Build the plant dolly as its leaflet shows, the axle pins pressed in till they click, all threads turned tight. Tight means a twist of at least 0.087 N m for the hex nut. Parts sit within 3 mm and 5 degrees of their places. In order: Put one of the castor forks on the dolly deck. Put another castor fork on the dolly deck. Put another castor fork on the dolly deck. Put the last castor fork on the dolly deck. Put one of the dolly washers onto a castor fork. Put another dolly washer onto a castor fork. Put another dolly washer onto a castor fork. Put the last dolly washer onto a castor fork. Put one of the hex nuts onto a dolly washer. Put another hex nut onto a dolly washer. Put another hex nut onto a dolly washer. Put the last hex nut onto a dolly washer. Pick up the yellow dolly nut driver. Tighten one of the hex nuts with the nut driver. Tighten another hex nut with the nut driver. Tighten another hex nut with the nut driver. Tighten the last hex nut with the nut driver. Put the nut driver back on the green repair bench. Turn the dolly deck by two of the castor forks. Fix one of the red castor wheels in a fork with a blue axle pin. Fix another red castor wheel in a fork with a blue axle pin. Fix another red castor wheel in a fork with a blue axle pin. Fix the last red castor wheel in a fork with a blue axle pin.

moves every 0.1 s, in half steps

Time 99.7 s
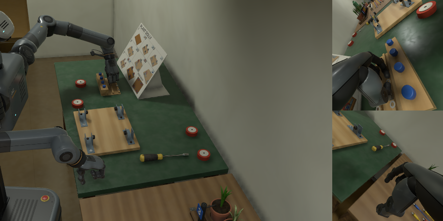C536 R456774509500600500585500552037t517509623i527583625m506544575r487540566e351711474 L445806729500600500455500589000t517467607i525444608m506457574r487460567e362724725

Lt500496500i500504500
Lt500499500i500501500
Lt501497498i500503498m500500498r500500498
Lm500500497r500500497
Lt501495498i500504498m500500497r500500497
Lm500500497r500500497
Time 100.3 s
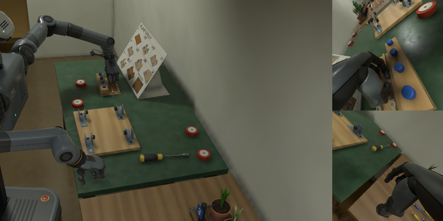C536 R456774509500600500585500552037t517509623i527583625m506544575r487540566e351711474 L445806729500600500455500589000t517467607i525445609m506457572r487460564e362724725

hold
Lm500500497r500500497
L500496500
L500490500m500500497r500500497
L500480500
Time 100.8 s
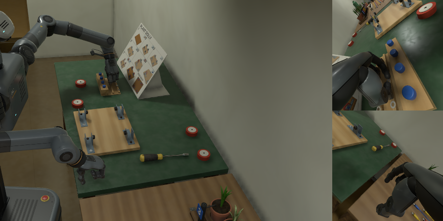C536 R456774509500600500585500552037t517509623i527583625m506544575r487540566e351711474 L445805729500600500455500589000t517466608i525444609m506457568r487460560e362723725

L500466500
L500458500m500499498r500499499
L500456500
L500466500
hold
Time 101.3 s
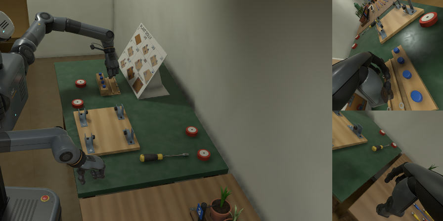C536 R456774509500600500585500552037t517509623i527583625m506544575r487540566e351711474 L445796729500600500455500589000t517466608i525444609m506456565r487459558e359719724

hold
L500500500
hold
L503494489500496500500
L507484473500492500500
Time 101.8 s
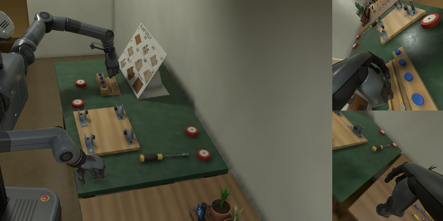C536 R456774509500600500585500552037t517509623i527583625m506544575r487540566e351711474 L446795728500600500454500589000t517466608i525444609m506456565r487459558e359719724

L516468451500488500500
L525454428500482500500
L529446413500478500500
L529442404499476499500
L532444398499476499500
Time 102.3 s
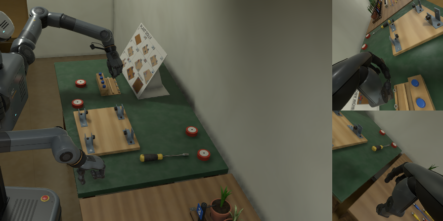C536 R456774509500600500585500552037t517509623i527583625m506544575r487540566e351711474 L452783709500600500440500580000t517466608i525444609m506456565r487459558e355712723

L532454396499474499500
L533468391499474499500
L535484387499474499500
L536494386497474500500
L538498384497474500500
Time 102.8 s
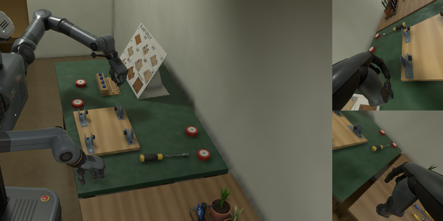C536 R456774509500600500585500552037t517509623i527583625m506544575r487540566e351711474 L462775676499600500421500561000t517466608i525444609m506456565r487459558e359715723

L536502386499474499500e561540499
L536506386499474499500
L535518387499474499500
L535536393500472500500
L535548398500472500500
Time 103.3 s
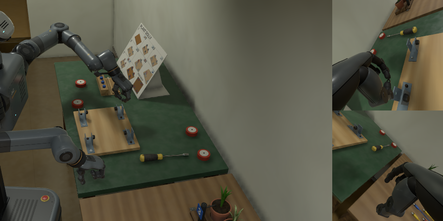C536 R456774509500600500585500552037t517509623i527583625m506544575r487540566e351711474 L471780646499600500409499541000t517466608i525444609m506456565r487459558e380730720

L533558403500474497500
L529562407500476497500
L527560414500476500500e570558440
L522552431500480500500e556540445
L516538451501486499500e537530458
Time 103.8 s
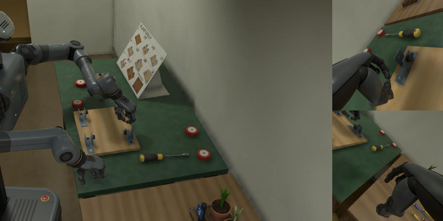C536 R456774509500600500585500552037t517509623i527583625m506544575r487540566e351711474 L478795623500600500402500522000t517466608i525444609m506456565r487459558e400746705

L510522473500492500500
L504508490499496499500
hold
L499502501500500500500
Lt501496499i500505497r500499500
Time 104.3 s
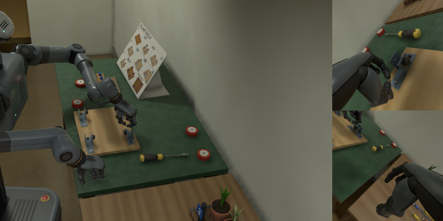C536 R456774509500600500585500552037t517509623i527583625m506544575r487540566e351711474 L479797621500600500402500519000t517466608i525444609m506456565r487459558e403749702

L501504499
L503512494
L501520493
L501520493
L501514496
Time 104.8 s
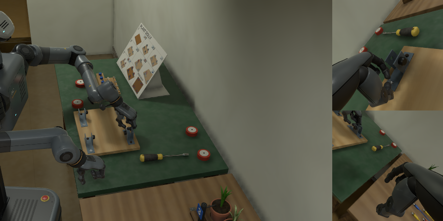C536 R456774509500600500585500552037t517509623i527583625m506544575r487540566e351711474 L479800619500600500402500519000t517467608i525445608m506456565r487458558e404750700

hold
hold
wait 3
L500502500
L500504500
L499506499
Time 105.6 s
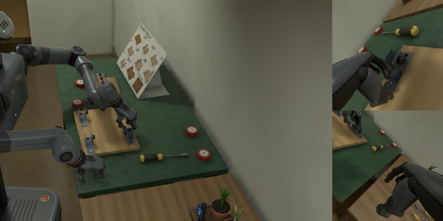C536 R456774509500600500585500552037t517509623i527583625m506544575r487540566e351711474 L479801619500600500402500519000t517467608i525445608m506456565r487458558e404751700

L500506500
L500506500
L499506501
L499506501
L500500500
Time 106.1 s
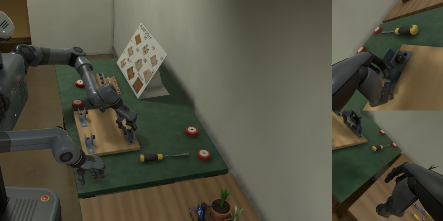C536 R456774509500600500585500552037t517509623i527583625m506544575r487540566e351711474 L479803619500600500402500519000t517467608i525445608m506456565r487458558e403752700

hold
L499496501
Lt502494497i500503499
hold
hold
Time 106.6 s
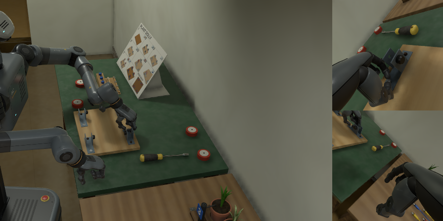C536 R456774509500600500585500552037t517509623i527583625m506544575r487540566e351711474 L479802619500600500402500519000t517466608i525445609m506456565r487458558e403752700

Lt501497498i500503498
Lt500499500i500501499
Lt500501500i500500499
L500500500t500502500i500499500
Lt500503500i500498500
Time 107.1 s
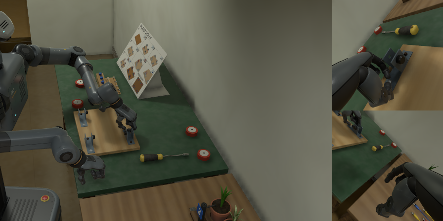C536 R456774509500600500585500552037t517509623i527583625m506544575r487540566e351711474 L479802619500600500402500519002t517468608i525444609m506456565r487458558e403752700

Lt500505500i501493500m500500502r500501502
Lt500505500i501492500m500500506r500501505
Lt500503500m500500506r500501506
Lm500500506r500501505
Li500499500m500500504r500501504
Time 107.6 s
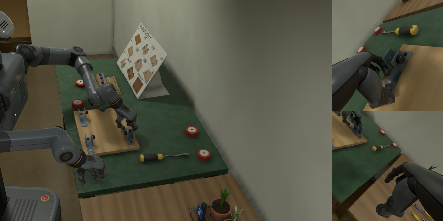C536 R456774509500600500585500552037t517509623i527583625m506544575r487540566e351711474 L479802619500600500402500519010t517473608i526436609m506456572r487460565e403752700

L500496500m500500503
L500482500
L500464500
L500446500
L499438499
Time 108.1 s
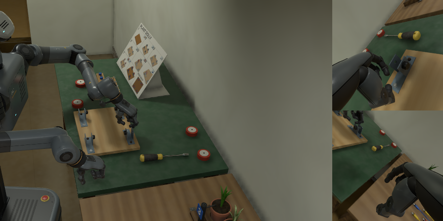C536 R456774509500600500585500552037t517509623i527583625m506544575r487540566e351711474 L479794619500600500402500519011t517473608i526436609m506456574r487460567e404749700

L499446499
L499462501
L501480501
hold
hold
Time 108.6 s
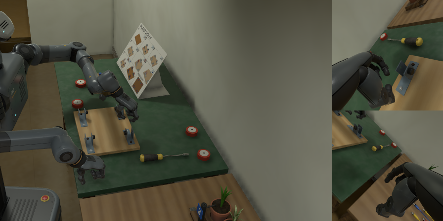C536 R456774509500600500585500552037t517509623i527583625m506544575r487540566e351711474 L479787619500600500402500519011t517473608i526436609m506456574r487460567e405745701

L497500503
L493498518500504500500
L488494540500508500500
L480488568500514500500e450474552
L471484587500518500500e433458563
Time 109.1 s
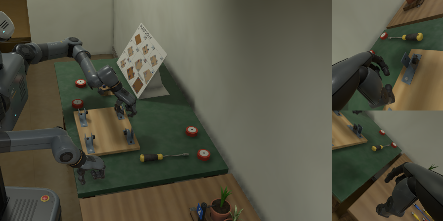C536 R456774509500600500585500552037t517509623i527583625m506544575r487540566e351711474 L476785630500600500404500526011t517473608i526436609m506456574r487460567e399743707

L468482602500522500500
L467480606500524500500
L467484609501524501500
L465488610501522501500
L465492610500522503500
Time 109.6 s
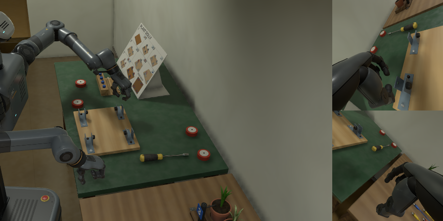C536 R456774509500600500585500552037t517509623i527583625m506544575r487540566e351711474 L467781659500600500411500546011t517473608i526436609m506456574r487460567e374728722

L465494610500524503500
L468498610501524501500
L468500610500522500500
L467500611500524500500
L465500610501524501500
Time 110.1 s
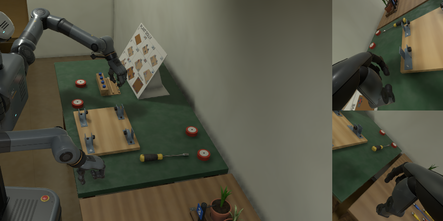C536 R456774509500600500585500552037t517509623i527583625m506544575r487540566e351711474 L459780686501600500422501563011t517473608i526436609m506456574r487460567e356714723

L465508607500524503500
L467516609500524503500
L467526606501524501500
L467536603501524501500
L468542602501524501500
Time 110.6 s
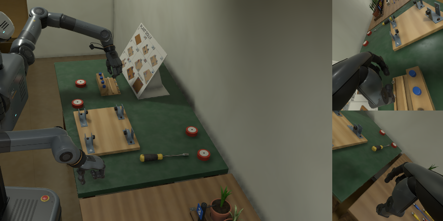C536 R456774509500600500585500552037t517509623i527583625m506544575r487540566e351711474 L450787718501600500439501579011t517473608i526436609m506456574r487460567e354713723

L470546600501524501500
L471544593501522501500
L474540582501520501500
L481528561501514501500e525526503
L487518541501510501500e520514500
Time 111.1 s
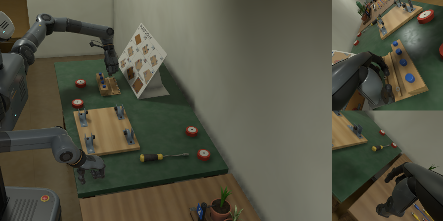C536 R456774509500600500585500552037t517509623i527583625m506544575r487540566e351711474 L443797739500600500454500589011t517473608i526436609m506456574r487460567e360722725

L494508520
hold
hold
hold
hold
L499516499
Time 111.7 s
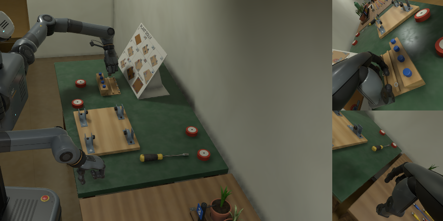C536 R456774509500600500585500552037t517509623i527583625m506544575r487540566e351711474 L443797741500600500455500589011t517473608i526436609m506456574r487460567e362722725

L497532497
L497538497
L499532499
L499524499
L500514500
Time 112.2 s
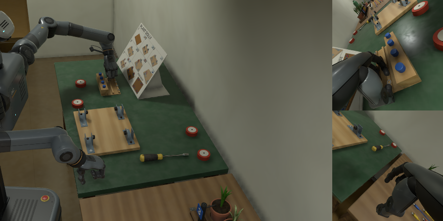C536 R456774509500600500585500552037t517509623i527583625m506544575r487540566e351711474 L442806740500600500455500589011t517473608i526436609m506456574r487460567e363726725

L500506500
Lt500499500
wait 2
Lt500495500i500505500
hold
L500502500i500505500
Li500505500
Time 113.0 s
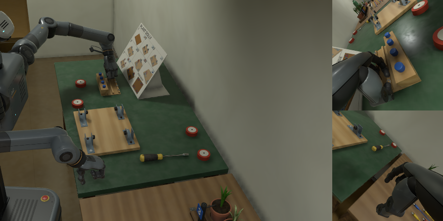C536 R456774509500600500585500552037t517509623i527583625m506544575r487540566e351711474 L442806740500600500455500589003t517468608i525441609m506456574r487460567e363726725

Li500504500
Lt500498500i500504500
Lt500497500i500504500
L500504500t500501500i500501500
L500504500t500498499i500502499m500500499r500500499
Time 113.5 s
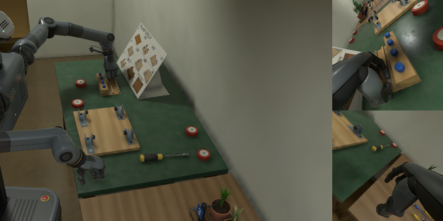C536 R456774509500600500585500552037t517509623i527583625m506544575r487540566e351711474 L442806740500600500455500589000t517467608i525445609m506456574r487460567e363726725

L500502500t501497498i500503498m500500497r500500497
Lt501495498i500504498
Lm500500497r500500497
Lm500500497r500500497
hold
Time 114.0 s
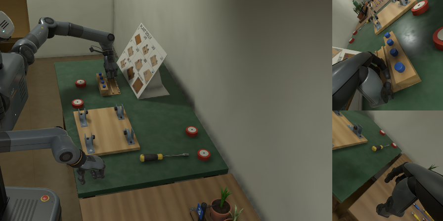C536 R456774509500600500585500552037t517509623i527583625m506544575r487540566e351711474 L442806740500600500455500589000t517467607i525445609m506456570r487460562e363726725

Lm500500497r500500497
L500496500
L500490500m500500497r500499498
L500478500
L500466500
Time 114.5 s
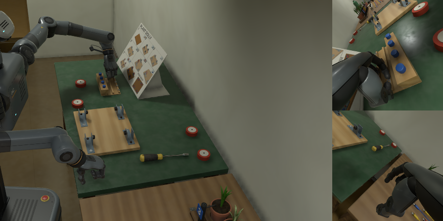C536 R456774509500600500585500552037t517509623i527583625m506544575r487540566e351711474 L442804740500600500455500589000t517467607i525445609m506456566r487459559e362725725

L500458500m500500499r500499499
L501456499
L500466500
L500484500
hold
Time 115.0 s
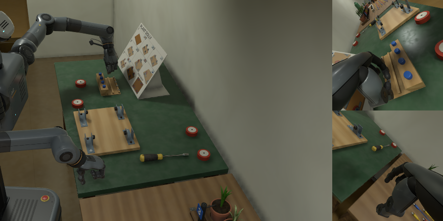C536 R456774509500600500585500552037t517509623i527583625m506544575r487540566e351711474 L442795740500600500455500589000t517467607i525445609m506456565r487458558e360721725

hold
hold
L504494482500494500500
L512488460499486499500
L517482438499478499500
